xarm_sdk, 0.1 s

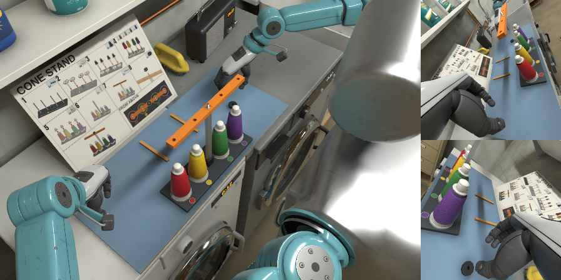R 494 -216 109, 0 1 -100, 53 85 0, 37, tips 15 21 124, 21 73 126, 4 73 125. L 444 312 214, 0 0 -100, -57 82 0, 15, tips 15 -26 125, 15 -68 125, 6 -43 74. Base. Camera 64 435 859, 38 -47 -79, -78 -62 0
right.set_servo_cartesian([493.6, -216.4, 109.4, 179.7, -0.2, 148.2])
right.set_gripper_position(332)
right.move_thumb(14.9, 20.6, 124.1)
right.move_index(21.1, 73.1, 125.7)
right.move_middle(4.4, 73.1, 124.9)
left.set_servo_cartesian([443.6, 311.8, 213.8, 179.8, 0.0, -145.2])
left.set_gripper_position(135)
left.move_thumb(15.2, -25.5, 124.6)
left.move_index(15.2, -68.0, 125.3)
left.move_middle(6.4, -43.4, 73.9)
base.move(0.0, 0.0, 0.0)

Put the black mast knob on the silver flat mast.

right.set_servo_cartesian([496.0, -225.9, 73.4, 179.7, -0.2, 149.7])
right.set_gripper_position(333)
right.move_thumb(15.1, 19.8, 124.1)
right.move_index(21.1, 73.2, 125.7)
right.move_middle(4.4, 72.5, 124.9)
left.set_servo_cartesian([443.7, 311.8, 213.8, 179.8, 0.0, -145.2])
left.move_thumb(15.0, -25.6, 124.6)
left.move_index(15.0, -67.2, 125.2)
left.move_middle(6.3, -43.6, 73.9)
